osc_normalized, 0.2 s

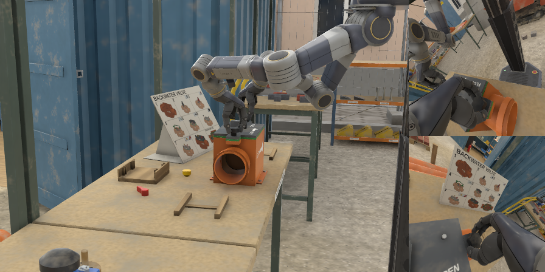R 488 -129 206, 1 1 -100, 70 -72 0, 31, tips 18 24 124, 25 69 126, 6 70 126, -10 41 57, -22 41 52. L 493 127 204, 0 0 -100, 65 76 0, 31, tips 20 -24 124, 25 -69 125, 7 -70 125, -9 -41 57, -22 -40 52. Base. Camera 212 1779 544, 22 -95 -21, -97 -23 0

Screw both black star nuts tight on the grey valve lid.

[-0.004, -0.001, 0.001, -0.005, -0.002, -0.057, 0.25, 0.004, -0.022, 0.000, 0.001, 0.018, 0.000, 0.000, 0.021, 0.000, 0.000, 0.000, 0.000, 0.000, 0.000, 0.000, 0.005, -0.005, -0.001, -0.003, 0.005, -0.047, 0.25, -0.003, 0.022, -0.001, -0.001, -0.022, -0.001, 0.001, -0.020, 0.001, 0.000, 0.000, 0.000, 0.000, 0.000, 0.000, 0.000, 0.000, 0.000]
